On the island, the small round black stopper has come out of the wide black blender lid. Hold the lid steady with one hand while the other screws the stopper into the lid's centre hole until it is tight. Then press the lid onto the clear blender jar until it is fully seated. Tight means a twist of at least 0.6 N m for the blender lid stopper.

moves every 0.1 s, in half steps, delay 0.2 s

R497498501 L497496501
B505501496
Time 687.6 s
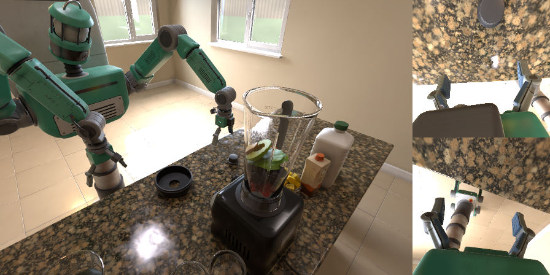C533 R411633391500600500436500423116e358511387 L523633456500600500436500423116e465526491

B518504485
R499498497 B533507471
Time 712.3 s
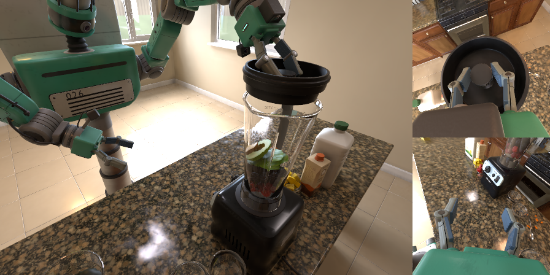C533 R446588366588547509510500401085e350493350 L540523343541567438416500445040e477497452

hold
hold
hold
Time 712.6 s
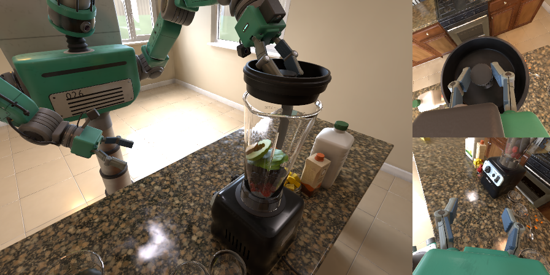C533 R446588366588547509510500401085e350493350 L540523343541567438416500445040e478497452

L494496506
hold
L496496507
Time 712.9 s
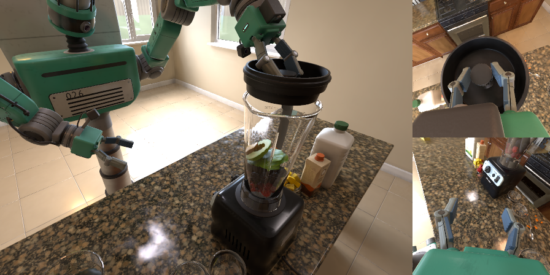C533 R445588366588547509510500401085e350493350 L540523343541567438416500445040e478497452

hold
hold
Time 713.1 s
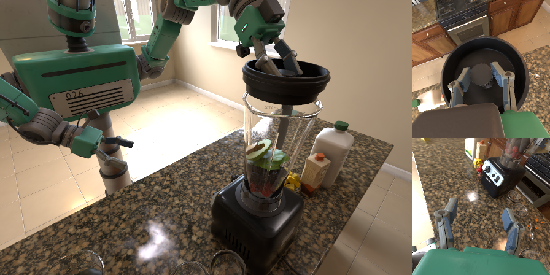C533 R445588366588547509510500401085e350493350 L539523343541567438416500445040e477497452

L501504506
L504510505
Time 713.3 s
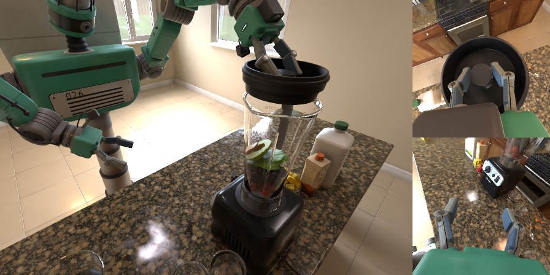C533 R445588366588547509510500401085e350493350 L539523343541567438416500445040e477496452

L502516504
L500518504
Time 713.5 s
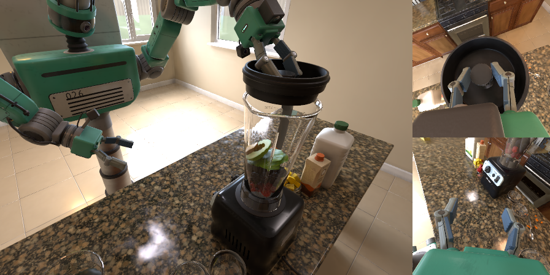C533 R445588366588547509510500401085e350493350 L540524343541567438416500445040e478496452

L497520505
L497522505
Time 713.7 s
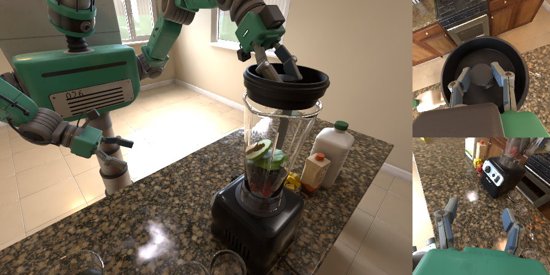C533 R445588366588547509510500401085e350493350 L540526343541567438416500445040e478497452

L498520503
L498514503
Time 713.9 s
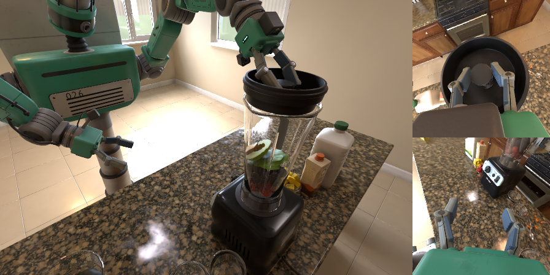C533 R445588366588547509510500401085e350493350 L540529343541567438416500445040e478496453

L498506503
L495502504
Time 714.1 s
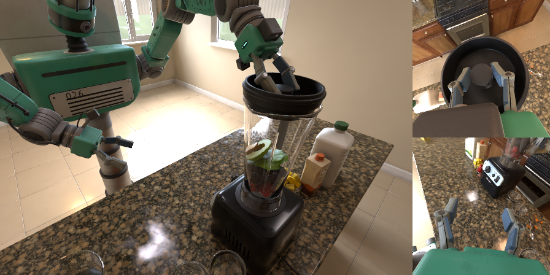C533 R445588366588547509510500401085e350493350 L540531343541567438416500445040e478496453

hold
hold
L497510501
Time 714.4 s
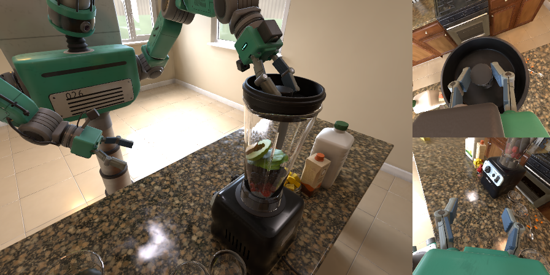C533 R445588366588547509510500401085e350493350 L540531343541567438416501445040e478496453

L498520499
L500530500
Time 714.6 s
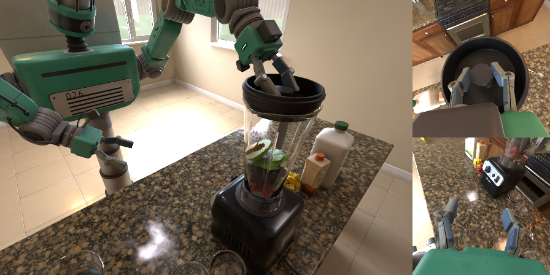C533 R445588366588547509510500401085e350493350 L540531343541567438416501445040e478496453

L501536498
L502538497
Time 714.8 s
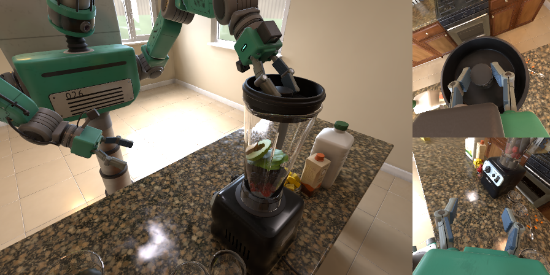C533 R445588367588547509510500401085e350493350 L540532343542566438416501445040e478496453

L502538497504500505517
hold
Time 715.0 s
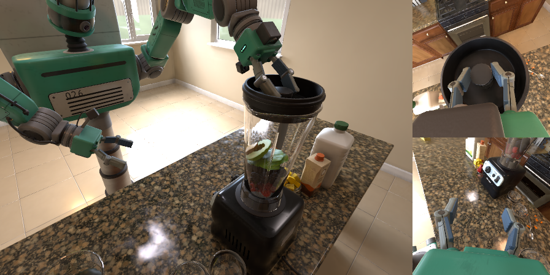C533 R445588367588547509510500401085e350493350 L540532343542565437416501445040e478496453

hold
hold
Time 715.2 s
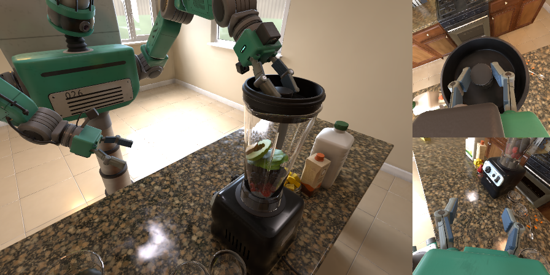C533 R445588367588547509510500401085e350493349 L540532343542565437416501445040e478497453

L500528500
L501534503
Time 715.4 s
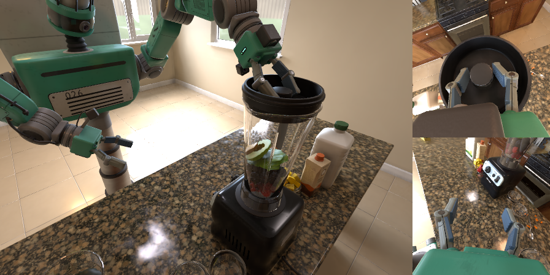C533 R445588367588547509510500401085e350493349 L540533343542566437416500445054e479497452

L502542501
L502544501
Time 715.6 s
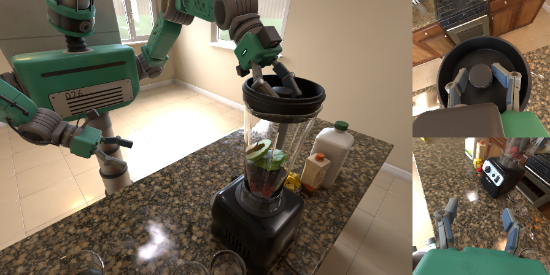C533 R445588366588547509510500401085e350493349 L540534342541565437416500445053e479497452

hold
hold
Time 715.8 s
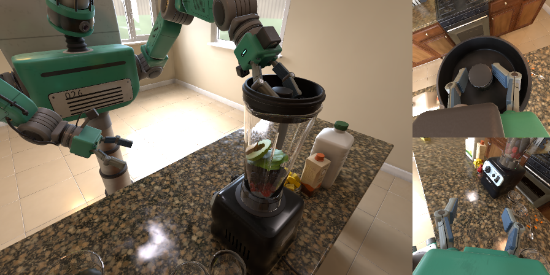C533 R445588367588547509510500401085e350493349 L540534342542565436417500445054e479497452

L500522504507502504503
L497502508
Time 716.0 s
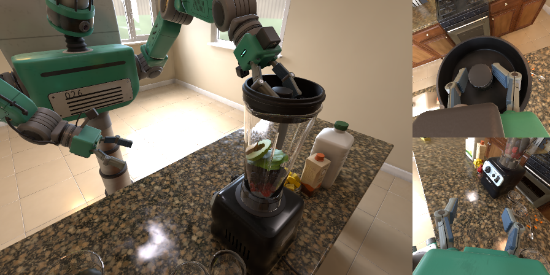C533 R445588367588547509510500401085e350493349 L540534342542564436417500445054e479497452

L496484510
L493464515
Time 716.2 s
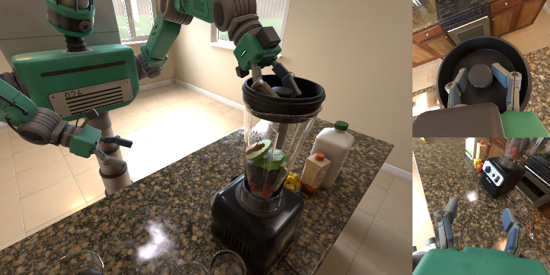C533 R445588366588547509510500401085e350493349 L540534342542565437417500445054e478497452

L483438527
L473428542
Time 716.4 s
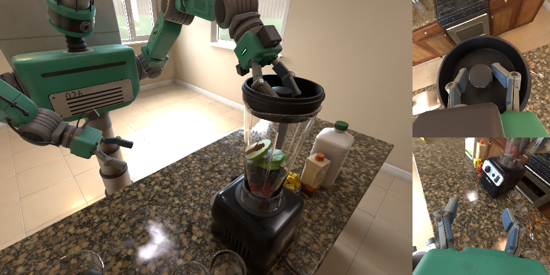C533 R446588366588547509510500401085e350493350 L540533343541567438416500445056e478497453

L461440558
L455462568
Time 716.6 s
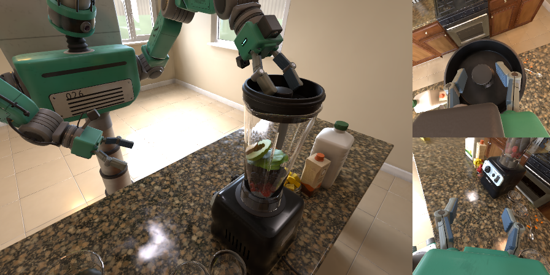C533 R446588366588547509510500401085e350493350 L539528345541567438416500445061e477495455

L453476572
L456480569
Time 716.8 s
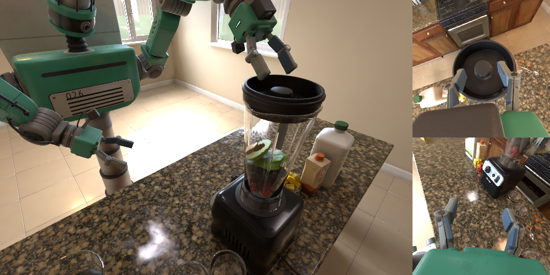C533 R445588366588547509510500401085e350493350 L536521350541567438416500445062e474489460

L462484557
L473488542
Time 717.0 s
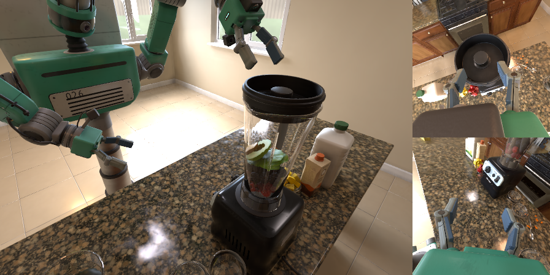C533 R445588366588547509510500401085e350493350 L531519357541567438416500445062e470482468

L486494522
hold
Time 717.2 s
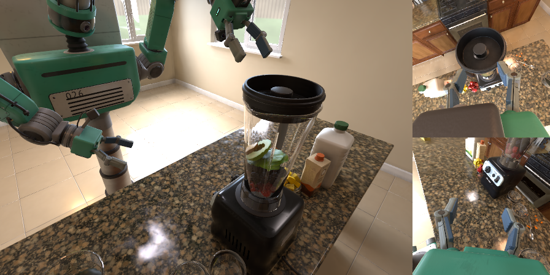C533 R445588367588547509510500401085e350493350 L527517363541566437416500446062e467478474

L499498502
hold
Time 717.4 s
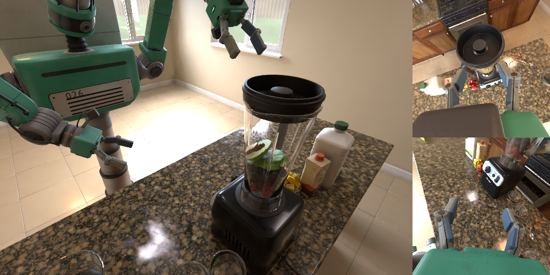C533 R445588367588547509510500401085e350493350 L525516366541567438416500446062e466477477

hold
hold
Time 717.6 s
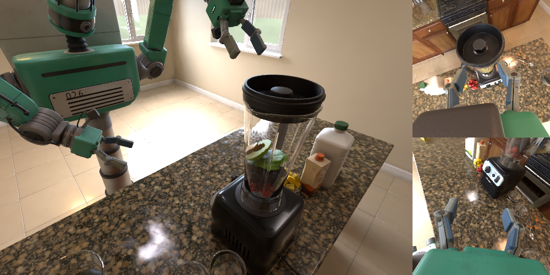C533 R446588366588547509510500401085e350493350 L525517366541567438416500446062e466477477

hold
hold
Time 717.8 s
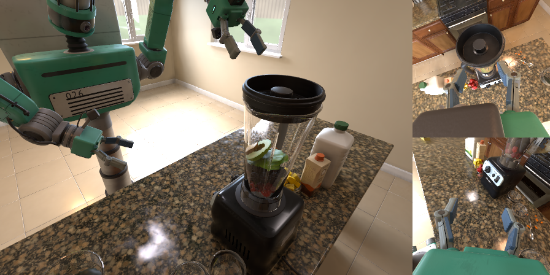C533 R445588366588547509510500401085e350493350 L525517366541567438416500446062e466477477

hold
hold
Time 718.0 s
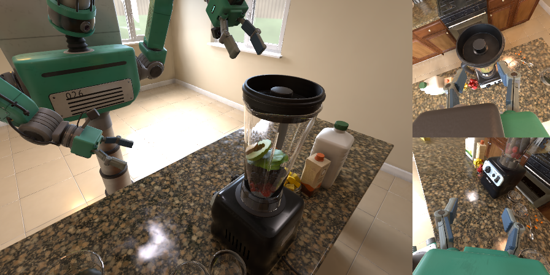C533 R445588366588547509510500401085e350493350 L525517366541567438416500446062e466477477

hold
hold
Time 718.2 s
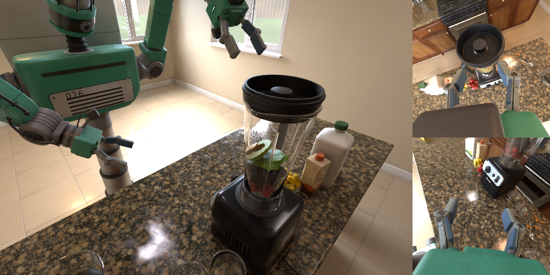C533 R445588366588547509510500401085e350493350 L525517366541567438416500446062e466477477

hold
hold
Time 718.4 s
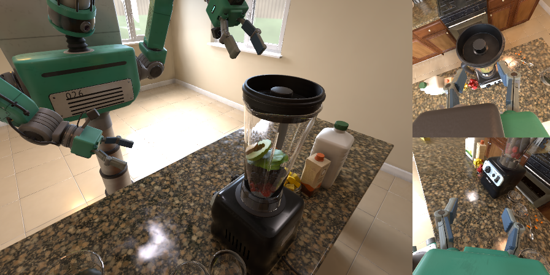C533 R445588366588547509510500401085e350493350 L525517366541567438416500446062e466477477

hold
hold
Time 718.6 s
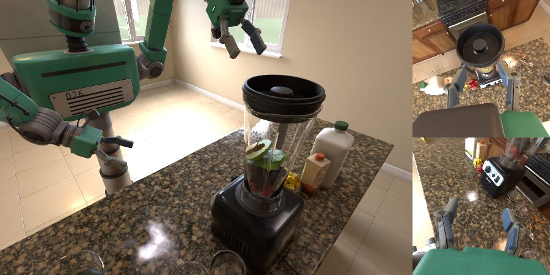C533 R445588366588547509510500401085e350493350 L525517366541567438416500446062e466477477

done
